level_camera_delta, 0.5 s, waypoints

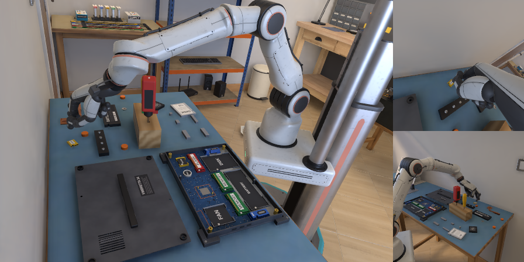R -256 487 719, 2 100 -1, -88 2 47, 8, tips 56 114 128, 30 150 176, 6 138 175, -13 46 96, -28 48 88. Base. Camera 1345, 7 52 85, 99 -13 0

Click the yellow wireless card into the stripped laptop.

R495508505500498502506t500500500i500502499m500511503r500501499l501500500 B500500500
